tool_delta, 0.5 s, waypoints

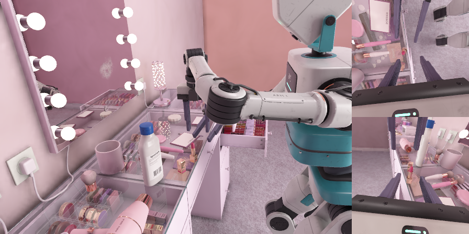R 66 494 926, -57 36 -74, -79 0 62, 60. L 47 419 855, 0 100 0, 95 0 -31, 60. Camera 1401, -3 40 92, 100 9 0

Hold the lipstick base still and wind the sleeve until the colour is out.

done
